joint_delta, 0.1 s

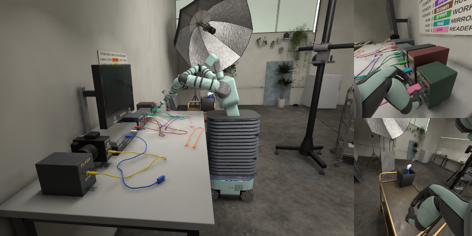R joints 142 84 -127 118 -144 147 -37, 440 -409 142, 29 -41 -87, -82 -57 0, 0, tips 14 32 91, 16 47 91, 5 37 62. L joints 124 23 -114 79 -141 105 -30, 657 56 45, 65 -4 -76, -6 -100 -1, 5, tips 16 -28 91, 15 -53 92, 5 -38 53. Torso joints 133. Base. Camera 315 1719 423, 10 -96 -27, -100 -9 -2

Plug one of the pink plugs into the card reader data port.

R497498501497501498500500t500500500i500500500m500500500 L495496503478505494490495t503477484i504522484m500500500 B500500500
